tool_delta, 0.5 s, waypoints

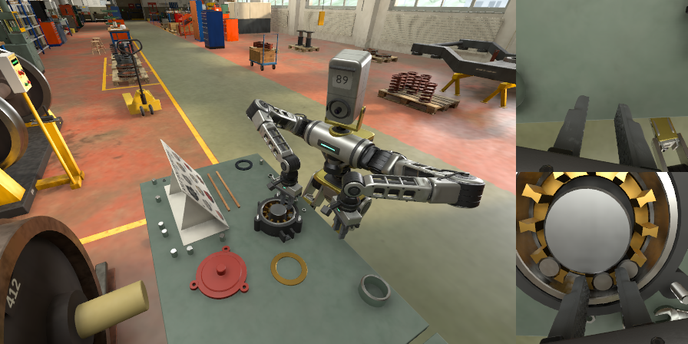R 125 706 760, 0 100 0, -68 -1 73, 28. L 286 648 560, 0 100 0, -19 0 98, 28. Base. Camera 774, 0 58 82, 100 0 0

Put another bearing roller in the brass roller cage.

R496511460501501496500 B500500500
